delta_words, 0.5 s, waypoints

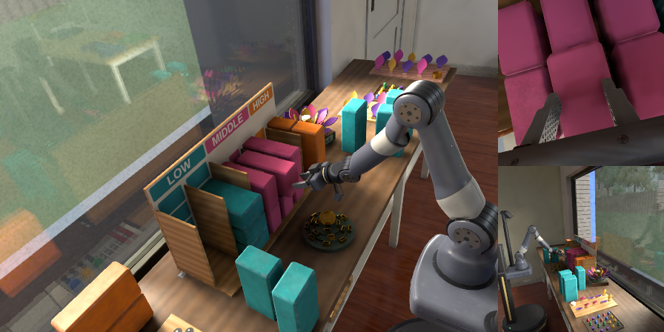R 48 892 1060, -72 50 48, -55 0 -83, 50. Base. Camera 1094, -9 60 80, 99 16 0

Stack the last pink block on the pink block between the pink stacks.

R left 18 away 11 B500500500
